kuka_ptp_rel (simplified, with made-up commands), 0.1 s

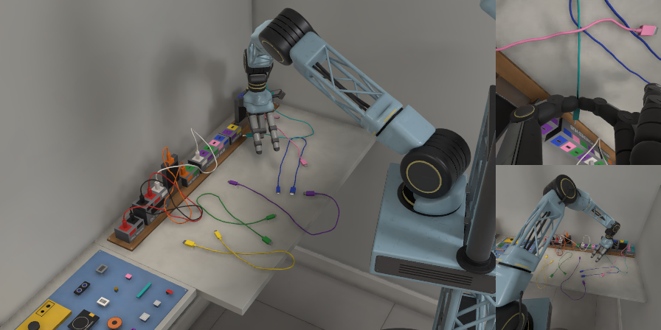R joints 21 62 -34 80 42 55 169, 650 -487 882, -2 10 -99, -56 83 9, 0, tips 0 -12 158, 30 117 163, 0 8 160, -30 112 166. Torso joints 592. Base. Camera 116 1435 2290, 22 -76 -61, -96 -27 -2

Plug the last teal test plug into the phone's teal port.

GRIP(0.3)
SET_thumb({thumb_x 0.0, thumb_y 1.0, thumb_z 0.0})
SET_index({index_x 0.0, index_y -2.4, index_z 2.2})
SET_middle({middle_x 0.0, middle_y -1.0, middle_z -1.0})
SET_ring({ring_x 0.0, ring_y -2.6, ring_z 2.3})
